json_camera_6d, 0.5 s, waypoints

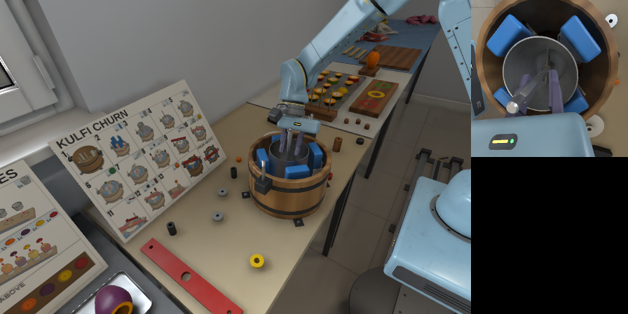R 132 -23 684, -15 97 18, -92 -20 35, 29. Base. Camera 564, -6 -78 -62
{"arm": {"position": [0.132, -0.023, 0.684], "rotation": [-0.373, 0.116, -0.920, -0.916, -0.203, 0.346], "gripper": 0.029}, "base": [0.000, 0.000, 0.000]}

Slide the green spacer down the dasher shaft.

{"arm": {"position": [0.126, -0.108, 0.627], "rotation": [-0.367, 0.118, -0.923, -0.919, -0.199, 0.340], "gripper": 0.029}, "base": [0.000, 0.000, 0.000]}
